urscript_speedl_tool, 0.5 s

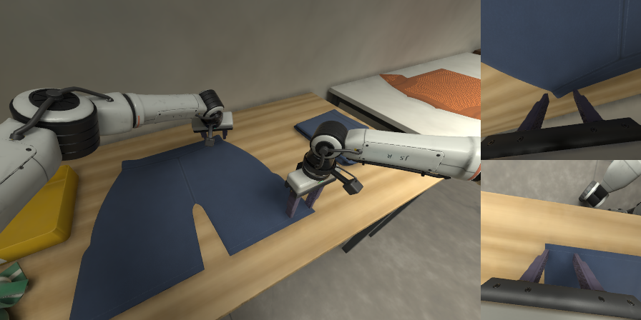R 177 496 297, 0 100 0, -90 0 -44, 61. L -101 460 598, -8 83 55, -99 0 -14, 62. Base. Head 6 45. Camera 1313, 0 70 71, 100 0 0

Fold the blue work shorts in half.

speedl(in_tool([0.000, 0.000, 0.003, 0.00, 0.00, 0.00]), a=5) # right
rq_move(133) # right
speedl(in_tool([0.004, 0.000, 0.006, 0.00, 0.00, 0.00]), a=5) # left
rq_move(131) # left
set_base([0.000, 0.000, 0.000])
set_head([0.00, 0.00])
